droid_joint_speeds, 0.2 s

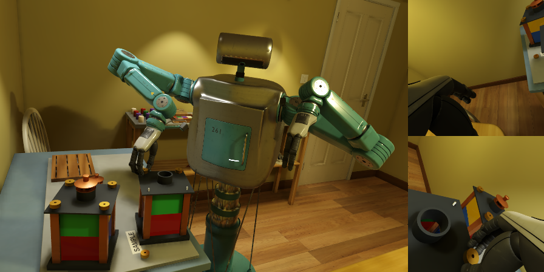R joints 123 35 -121 122 60 -68 101, 495 -144 980, 0 -1 -100, 99 -11 0, 25, tips 14 27 124, 24 66 125, 6 66 125. L joints 61 65 -17 143 76 -109 58, 379 285 1099, 0 0 -100, -100 0 0, 96, tips 15 12 123, 21 -106 124, 4 -106 125. Torso joints 289. Base. Camera 1226 361 1384, -88 -37 -29, -42 90 11

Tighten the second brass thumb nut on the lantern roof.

[0.09, 0.56, -0.22, -0.06, 0.12, 1.43, -2.15, 0.75, 0.000, 0.000, 0.000, 0.000, 0.000, 0.000, 0.000, 0.000, 0.000, -0.04, 0.02, 0.01, 0.00, -0.02, 0.03, -0.01, 0.00, 0.000, 0.000, 0.000, 0.000, 0.000, 0.000, 0.000, 0.000, 0.000, 0.006, 0.000, 0.000, 0.00]
